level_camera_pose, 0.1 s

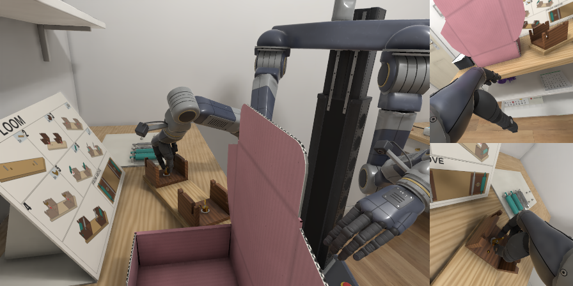R -135 336 698, 10 99 8, -64 0 76, 6, tips 15 31 124, 15 63 125, 6 43 74, -9 40 66, -21 39 59. L 273 343 414, -35 93 10, 82 25 51, 96, tips 15 12 123, 21 -106 124, 4 -106 125, -13 -107 122, -28 -104 102. Base. Camera 391, 1 34 94, 100 -3 0
R466584425510599508436500576006t500500500i500500500m500500500r500500500l500500500 L568586353465593510582525551096t500500500i500500500m500500500r500500500l500500500 B500500500

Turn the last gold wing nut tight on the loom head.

R466582425505599511409500541004t502503500 L568586354
